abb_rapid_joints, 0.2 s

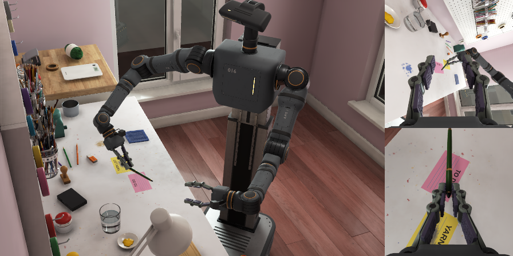R joints -24 70 84 125 -64 76, 392 -402 64, 23 69 -69, 95 -30 2, 10. L joints 38 -1 56 80 -89 -18, 604 -18 211, 1 -99 -16, -37 -15 92, 50. Torso joints 754. Camera 1808 466 1346, -78 -31 -55, -39 92 3
T_ROB_R: MoveAbsJ [-24.3,70.4,83.9,125.2,-63.6,76.3], vmax, fine, tool0;
T_ROB_R: g_MoveTo 10.0;
T_ROB_L: MoveAbsJ [37.7,-0.9,55.9,80.1,-89.4,-18.2], vmax, fine, tool0;
T_ROB_L: g_MoveTo 50.1;
Set_torso [753.8];

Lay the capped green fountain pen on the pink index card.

T_ROB_R: MoveAbsJ [-17.7,61.0,77.6,114.2,-69.9,76.0], vmax, fine, tool0;
T_ROB_R: g_MoveTo 0.0;
T_ROB_L: MoveAbsJ [37.7,-0.8,55.7,80.2,-89.5,-18.3], vmax, fine, tool0;
